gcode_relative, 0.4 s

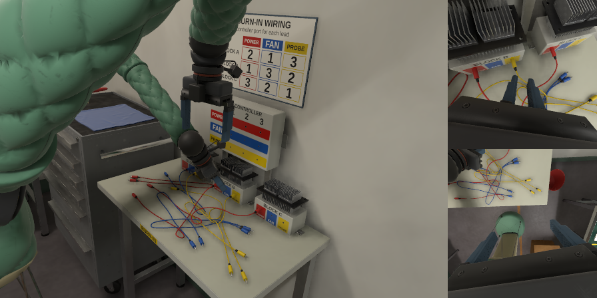R 531 -233 1220, 0 0 -100, 20 -98 0, 110. L 781 -45 897, 50 -27 -82, -48 -88 0, 20. Base. Camera 69 -782 1476, 64 66 -39, 74 -67 6

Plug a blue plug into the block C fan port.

T1 G91 G1 X-0.7 Y0.3 Z0.4
T2 G91 G1 X-18.3 Y-74.6 Z-6.3 A-0.4 B-0.1 C-23.5 S20.5
